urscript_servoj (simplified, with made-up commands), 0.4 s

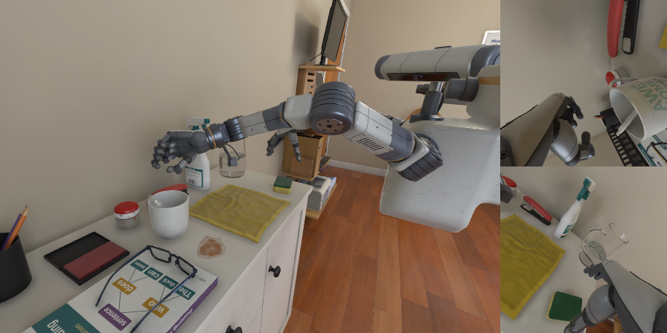R joints 108 11 -88 101 -108 91 -91, 439 55 143, 0 0 -100, 100 0 0, 96, tips 15 -12 123, 21 106 124, 4 106 125, -13 107 122, -28 104 102. L joints -53 139 32 75 46 -60 28, 588 488 184, -1 92 -39, -100 -1 0, 14, tips 17 -26 107, 17 -68 108, 6 -43 74, -10 -41 66, -21 -39 59. Torso joints 439. Camera 145 854 396, 45 -83 -34, -87 -49 5
right: servoj([1.8882, 0.2006, -1.5407, 1.7576, -1.8933, 1.5950, -1.5919])
right: rq_move(0)
right: set_thumb([0.015, -0.012, 0.123])
right: set_index([0.021, 0.106, 0.124])
right: set_middle([0.004, 0.106, 0.125])
right: set_ring([-0.013, 0.107, 0.122])
right: set_little([-0.028, 0.104, 0.102])
left: servoj([-0.9294, 2.4254, 0.5531, 1.3089, 0.8084, -1.0545, 0.4837])
left: rq_move(218)
left: set_thumb([0.017, -0.026, 0.107])
left: set_index([0.017, -0.068, 0.108])
left: set_middle([0.006, -0.043, 0.074])
left: set_ring([-0.010, -0.041, 0.066])
left: set_little([-0.021, -0.039, 0.059])
set_torso([0.439])

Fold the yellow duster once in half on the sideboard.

left: servoj([-0.9254, 2.4287, 0.5551, 1.3077, 0.8141, -1.0585, 0.4773])
left: rq_move(215)
left: set_thumb([0.017, -0.025, 0.108])
left: set_index([0.016, -0.069, 0.110])
left: set_middle([0.006, -0.043, 0.075])
left: set_ring([-0.010, -0.041, 0.065])
